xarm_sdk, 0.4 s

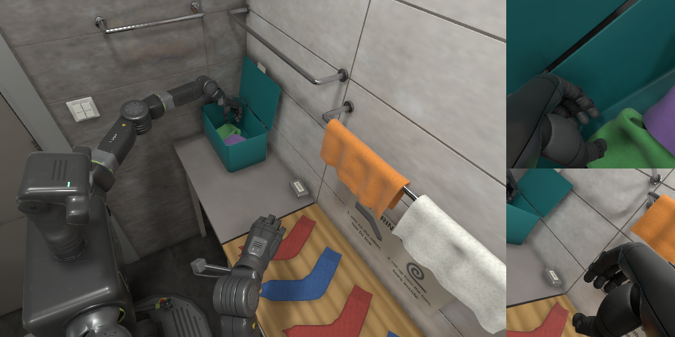R 455 -120 1084, 42 38 -83, 62 55 56, 41, tips 14 19 124, 21 75 125, 4 75 125, -12 75 121, -28 77 109. L 651 541 942, -2 0 -100, -100 -4 2, 27, tips 15 -26 124, 21 -68 126, 4 -68 126, -13 -68 122, -27 -71 109. Base. Camera 258 -457 1755, 31 61 -73, 90 -44 0
right.set_servo_cartesian([454.5, -120.3, 1084.1, 145.8, -0.1, 131.9])
right.set_gripper_position(362)
right.move_thumb(14.4, 18.8, 124.3)
right.move_index(21.5, 74.6, 125.2)
right.move_middle(3.8, 74.8, 125.0)
right.move_ring(-12.4, 75.3, 121.3)
right.move_little(-27.9, 77.4, 109.5)
left.set_servo_cartesian([651.1, 541.3, 942.2, 178.6, -0.1, -87.7])
left.set_gripper_position(239)
left.move_thumb(14.7, -26.0, 124.3)
left.move_index(21.4, -68.0, 125.5)
left.move_middle(3.6, -68.1, 125.5)
left.move_ring(-12.9, -68.4, 121.9)
left.move_little(-27.4, -70.5, 109.3)
base.move(0.0, 0.0, 0.0)

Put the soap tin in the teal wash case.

right.set_servo_cartesian([454.5, -120.4, 1084.1, 145.8, -0.2, 131.9])
right.set_gripper_position(363)
right.move_thumb(14.6, 19.2, 124.3)
right.move_index(21.4, 74.7, 125.2)
right.move_ring(-12.4, 75.4, 121.3)
right.move_little(-27.8, 77.1, 109.4)
left.set_servo_cartesian([635.0, 543.0, 995.0, 173.1, 0.1, -87.7])
left.set_gripper_position(241)
left.move_thumb(15.2, -26.2, 124.4)
left.move_ring(-12.9, -67.9, 121.8)
left.move_little(-27.5, -70.1, 109.3)
base.move(0.1, 0.0, 0.0)
